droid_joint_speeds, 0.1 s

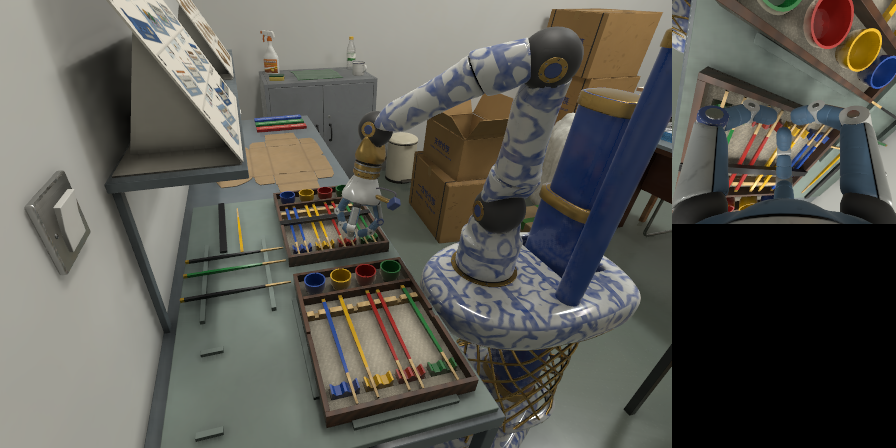R joints -85 14 -112 130 33 52 -47, 389 -70 73, 21 13 -97, 98 -3 21, 19, tips 0 -17 133, 15 9 132, -15 9 133. Torso joints 418. Base. Camera 608 616 569, -21 -81 -54, -97 25 0

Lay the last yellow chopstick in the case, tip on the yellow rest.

[-0.02, 0.02, -0.01, 0.01, 0.02, 0.00, 0.00, 0.87, 0.000, 0.000, 0.000, 0.000, 0.000, 0.000, 0.000, 0.000, 0.000, 0.000, 0.000, -0.182, 0.00]
